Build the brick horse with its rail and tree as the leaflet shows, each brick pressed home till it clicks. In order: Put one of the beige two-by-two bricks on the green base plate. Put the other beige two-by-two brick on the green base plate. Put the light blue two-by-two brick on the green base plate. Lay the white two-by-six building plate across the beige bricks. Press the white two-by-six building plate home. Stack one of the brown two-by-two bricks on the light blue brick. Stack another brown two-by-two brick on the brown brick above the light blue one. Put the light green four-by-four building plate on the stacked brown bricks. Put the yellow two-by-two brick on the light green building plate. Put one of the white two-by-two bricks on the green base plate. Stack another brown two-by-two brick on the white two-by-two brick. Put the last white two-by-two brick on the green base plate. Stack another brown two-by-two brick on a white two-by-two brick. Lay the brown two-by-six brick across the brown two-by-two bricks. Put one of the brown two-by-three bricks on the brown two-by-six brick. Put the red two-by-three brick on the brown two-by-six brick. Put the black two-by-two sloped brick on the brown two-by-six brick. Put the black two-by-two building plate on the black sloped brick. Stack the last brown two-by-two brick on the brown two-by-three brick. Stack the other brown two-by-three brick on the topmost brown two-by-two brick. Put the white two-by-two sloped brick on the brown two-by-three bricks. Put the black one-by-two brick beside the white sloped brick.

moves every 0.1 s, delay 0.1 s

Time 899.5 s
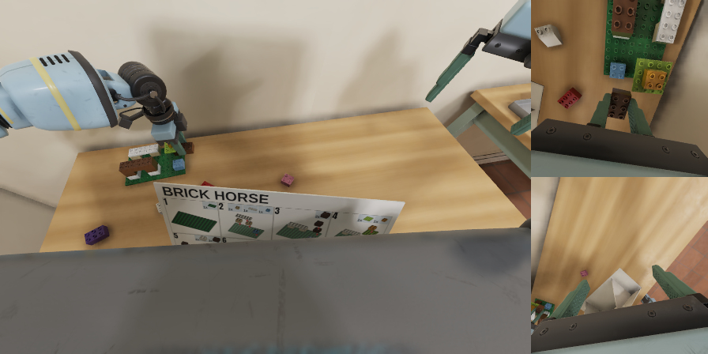C560 R579554312500600500581500441110e635528268 L428619342500600500483500598030e386541284 E497560

L455489485500495500500e471490473
L455491485500495500500
L460499486499496500500
L469505490500497500500
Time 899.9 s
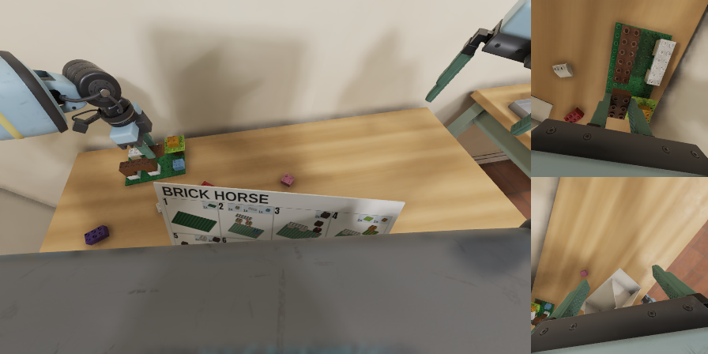C560 R579554312500600500581500441110e635528268 L409615335501600500475500597030e374538272 E497560

L483509494500498501500
L494508499
L500505501
hold
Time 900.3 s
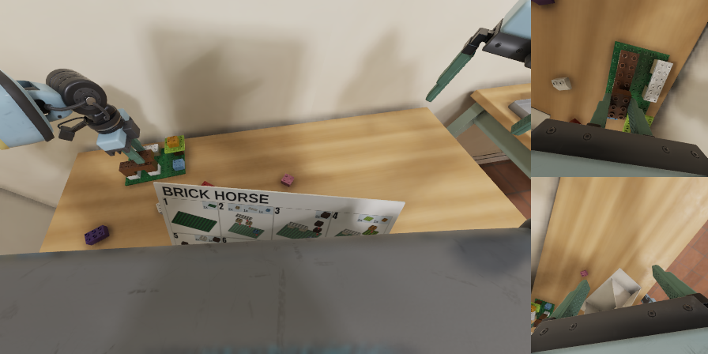C560 R579554312500600500581500441110e635528268 L403618332500600500473500596030e370539267 E497560

hold
L500500499
hold
hold
hold
